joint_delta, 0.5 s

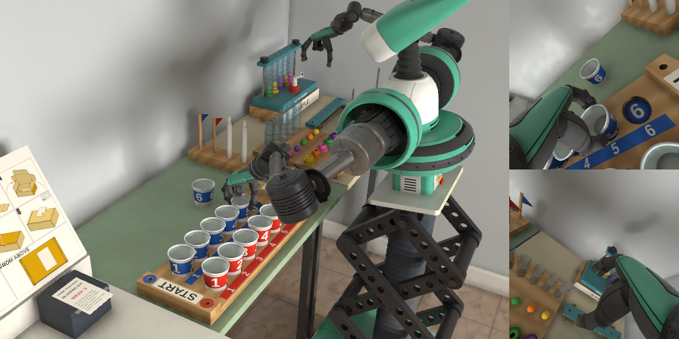R joints 52 93 -28 110 84 -66 20, 491 -422 309, 6 0 -100, 100 0 6, 82, tips 15 -1 124, 24 95 125, 6 95 126, -10 41 66, -22 39 60. L joints 57 75 -75 135 28 -66 72, 422 217 71, 3 3 -100, -100 0 -3, 47, tips 15 -16 125, 24 -78 125, 6 -77 126, -10 -43 56, -22 -42 51. Torso joints 237. Base. Camera -322 1481 998, 42 -76 -49, -87 -50 2

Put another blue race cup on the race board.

R500500500500500500500501t500500500i500500501m500500500r500500500l500500500 L499500499500498500501535t500518500i500483500m500482500r500501507l501502508 B500500500
